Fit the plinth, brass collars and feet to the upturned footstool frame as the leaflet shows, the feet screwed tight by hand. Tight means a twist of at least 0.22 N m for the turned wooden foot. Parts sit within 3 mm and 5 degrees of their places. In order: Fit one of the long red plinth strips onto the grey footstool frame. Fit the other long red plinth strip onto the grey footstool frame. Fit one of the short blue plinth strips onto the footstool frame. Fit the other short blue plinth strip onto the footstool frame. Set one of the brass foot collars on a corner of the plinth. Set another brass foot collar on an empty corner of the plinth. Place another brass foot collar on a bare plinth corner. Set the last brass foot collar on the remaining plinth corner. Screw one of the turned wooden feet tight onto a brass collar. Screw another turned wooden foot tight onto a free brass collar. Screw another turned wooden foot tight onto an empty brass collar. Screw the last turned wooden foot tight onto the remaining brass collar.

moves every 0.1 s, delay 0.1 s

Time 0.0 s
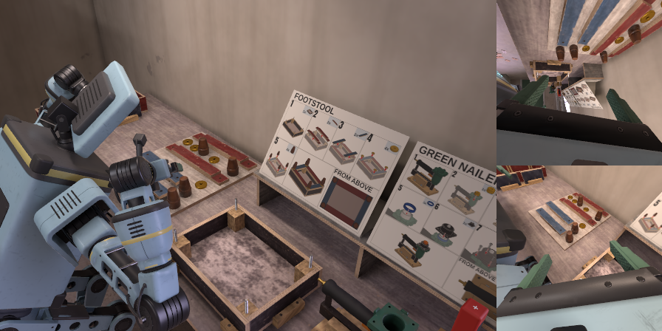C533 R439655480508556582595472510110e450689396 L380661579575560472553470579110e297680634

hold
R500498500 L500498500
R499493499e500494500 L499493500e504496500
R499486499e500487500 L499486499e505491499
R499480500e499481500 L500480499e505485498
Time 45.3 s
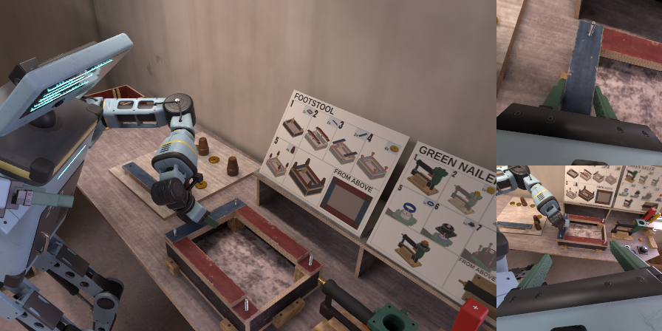C533 R409616404563556553575472440110e355650336 L468709495546580538564500423054e444640547

hold
hold
L500498500
L500489500
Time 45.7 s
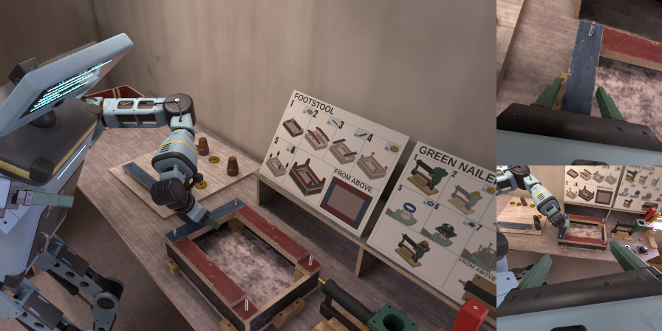C533 R409616404563556553575472440110e355650336 L468709495546580538564500423066e444640547

L500477501
L501468508500498500500e498479510
L502466518499495501500e497478517
L505476533498491502500e495486532
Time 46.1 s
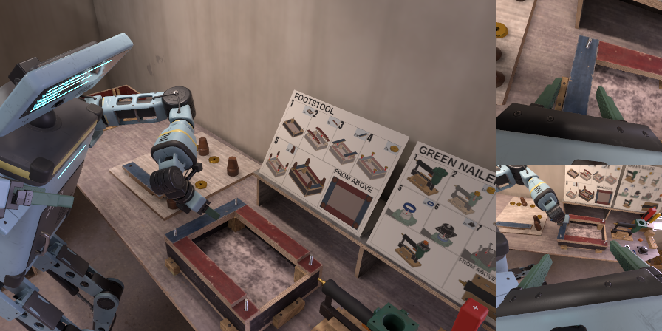C533 R409616404564556553575472440110e354650336 L469697498545581539566499425066e443632551

L506491548497488503500e493496541
L507498554496486503500e490499545
L505503555497486504500e488503544
L504500555497486503500e484500545
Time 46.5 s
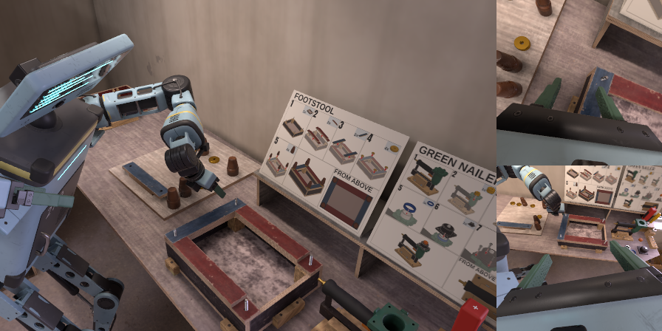C533 R409616404564556553575472440110e355650336 L472694520533584542579499439066e440631570

L500502555497486503500
L497501555497485502500
L494502554498485501500
L492501554498486501500
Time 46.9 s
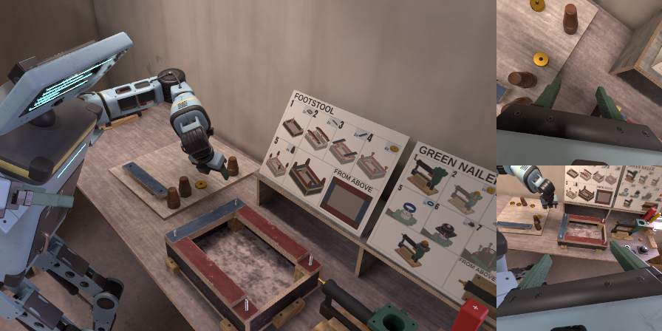C533 R409616404563556553575472440110e355650337 L471695544521587544591500458066e431633589

L489502554498486501500e473501536
L485502553498486501500
L482502552499486501500
L480502551499486501500
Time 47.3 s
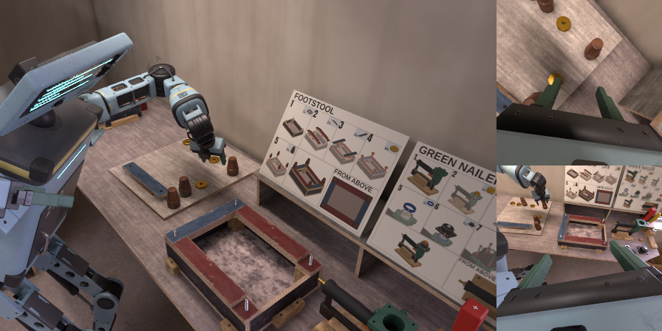C533 R409616404563556553575472440110e355650337 L465696566510589545597500478066e418634605

L477503550500486501500
L473503549500486500500
L471503547500486500500
L468504545501486501500
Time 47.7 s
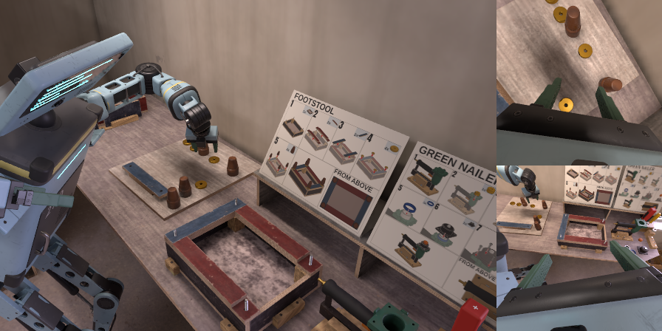C533 R409616404563556553575472440110e355650337 L454697587500589545600500498066e402638618

L466504543502486501500
L463505541502486501500
L461505539502486501500
L458506537502487501500
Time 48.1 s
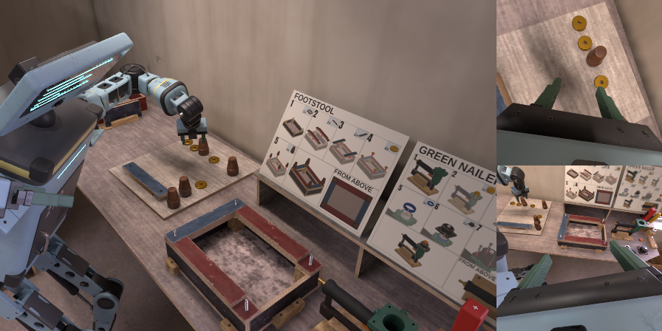C533 R409616404563556553575472440110e355650337 L439699605490588546598501519066e383642625

L456506535503487501500
L454507532503486501500e454509505
L453507528503486501500e454511502
L451508525503487502500e454512499
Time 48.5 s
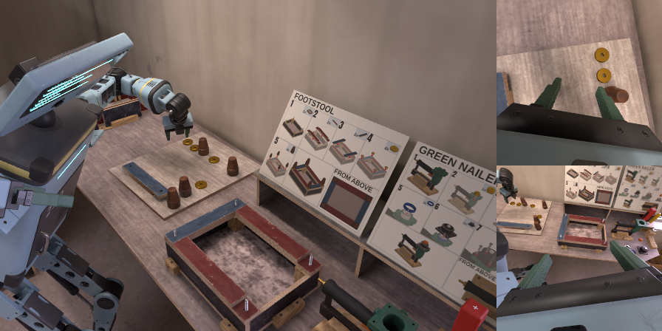C533 R409616404563556553575472440110e355650336 L420702619479586546592501539066e363646629

L450508523503487502500e457506497
Re501501500 L449510519504486502500e458495496
L448510517504487503500e462485494
L452509515503488503500e467484493
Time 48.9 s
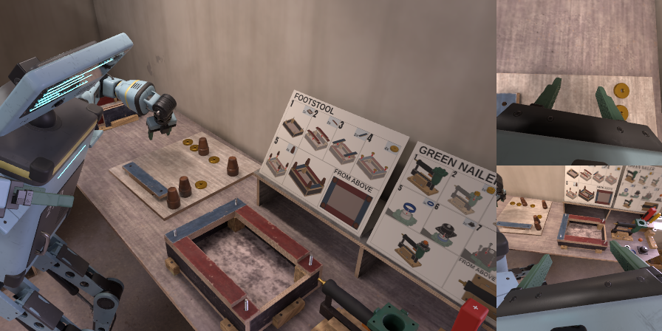C533 R409616404564556553575472440110e355650337 L398706628468583545583502556066e344644627

L457507513503489502500
L466506509503491502500
L475504506502494501500
L487503503
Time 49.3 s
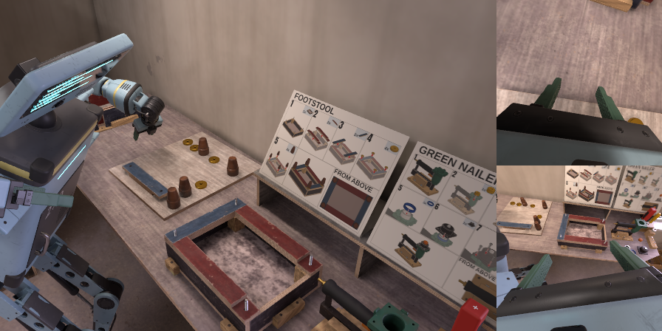C533 R409616404564556553575472440110e355650336 L383709633460580544575501567066e334641624

L495501501500499501500
L500500500
L501500500500500500500
hold
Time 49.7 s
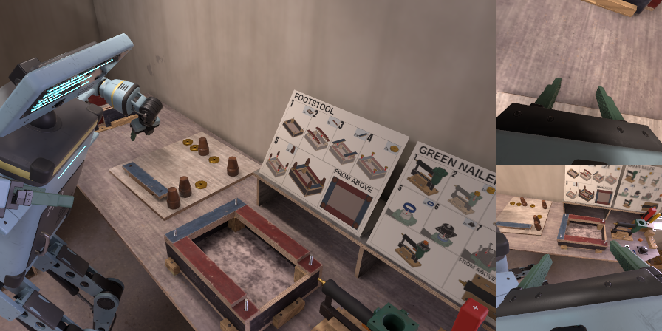C533 R409616404563556553575472440110e355650336 L382709633459580543574501567066e333640624

B501498500
B502493500
B504488500
B506483500
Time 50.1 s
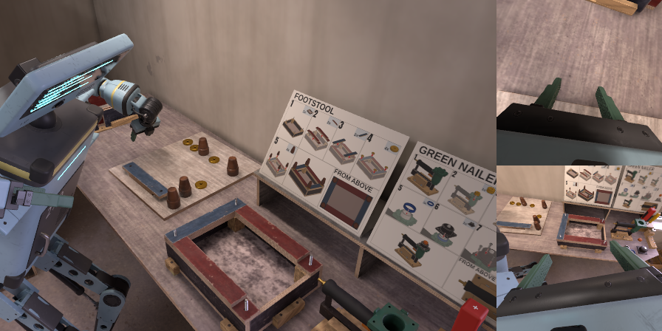C533 R409616402564556553575472440110e355650334 L382710631459580543574501567066e334640621

L500499499 B507478500
B508474500
B510471500
B511468500
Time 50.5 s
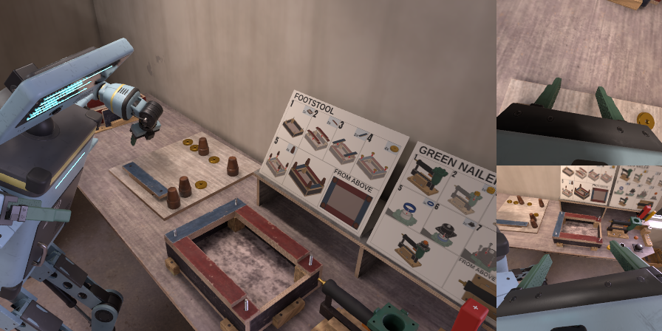C533 R412616392564556553575472440110e357650326 L385709621459580543574501567066e335640614

B511466500
B512464500
B512463500
B512463500
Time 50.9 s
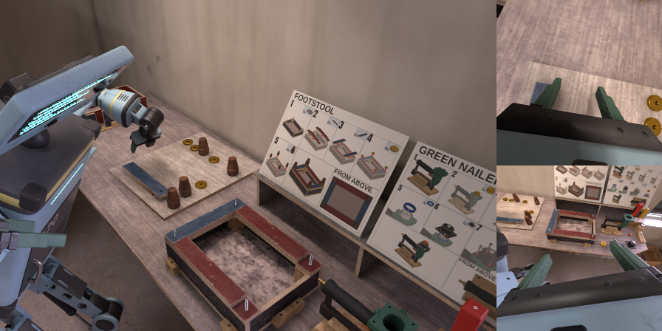C533 R416616375564556553575472440110e362650307 L389709604459580544574501567066e340640595

B512463499
B512464499
B511466500
B510469500
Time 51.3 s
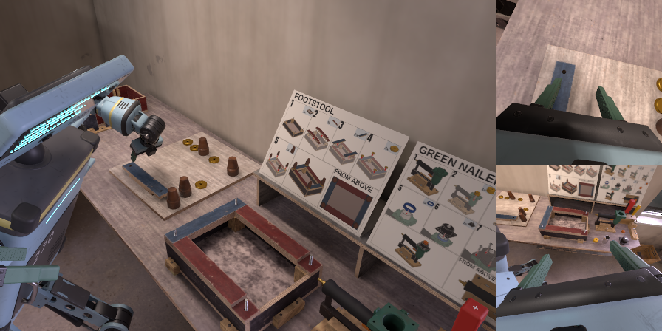C533 R420616358564556553575472440110e365650291 L393709588459580544574501567066e344640579

B510472500
B509475500
B507479500
B505483500
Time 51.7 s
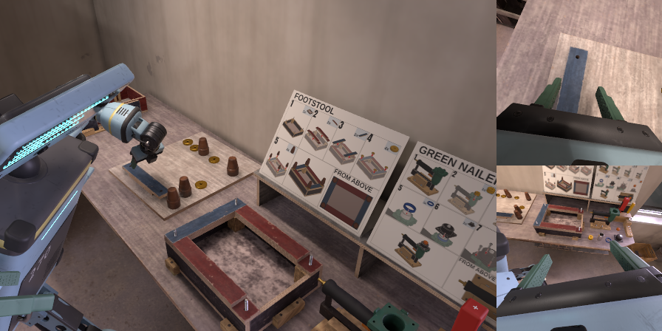C533 R422616348564556553575472440110e368650282 L396709577459580544574501567066e346640570

B503488500
B502493500
hold
hold
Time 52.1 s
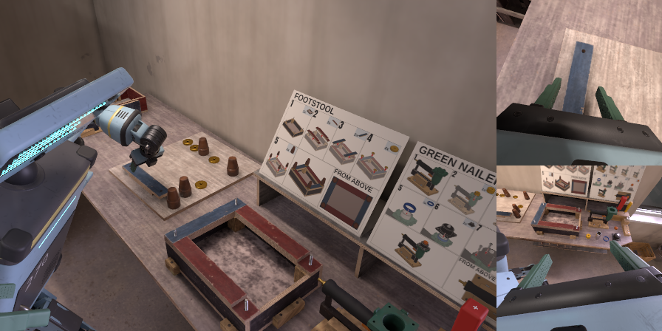C533 R423616343564556553575472440110e369650276 L396709573459580544574501567066e348640564

hold
hold
hold
hold
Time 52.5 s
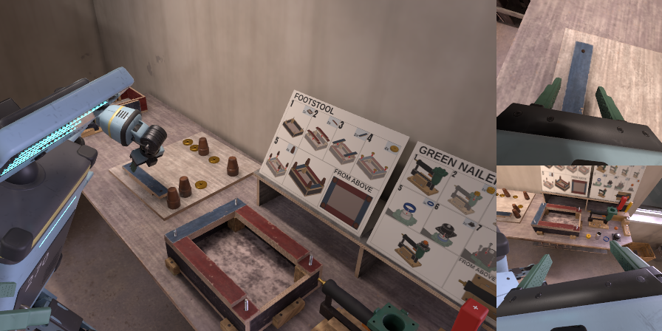C533 R423616344564556553575472440110e369650276 L396709573459580544574501567066e348640564

hold
L500511500
L500521499
L500526499
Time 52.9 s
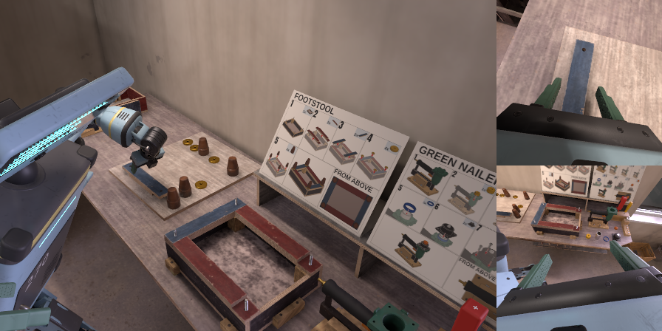C533 R423616344564556553575472440110e369650276 L396714573459580544574501567066e350640564

L500525499501499500500
L500523499
L500520500500500500500e509504503
L500512500e503505501
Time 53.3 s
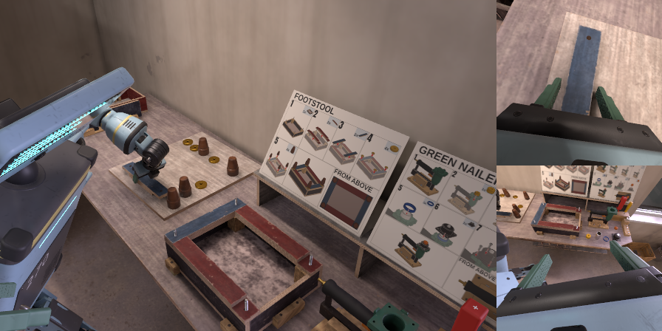C533 R423616344564556553575472440110e369650276 L396724573458580544574501568066e355641566

Le500503500
hold
L500499500500500500475
hold
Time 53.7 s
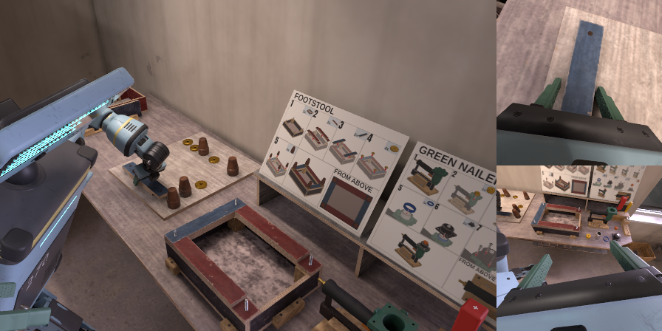C533 R423616344564556553575472440110e369650276 L396725573459580544574501568061e355642566

hold
hold
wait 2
L500488500
L501475500
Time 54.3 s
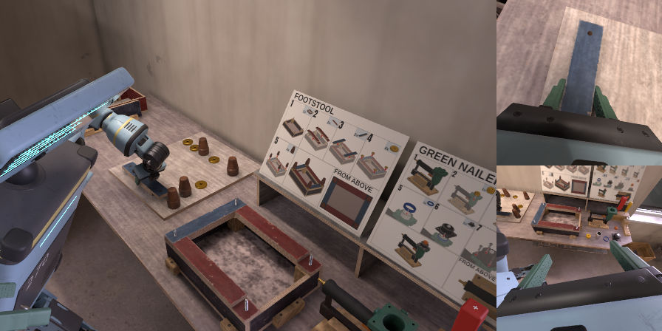C533 R423616344564556553575472440110e369650276 L396724573459580544574501568050e354642566

L501464500
L503459499500501500500
L512459499499506499500e494490497
L522464499497510499500e505482501
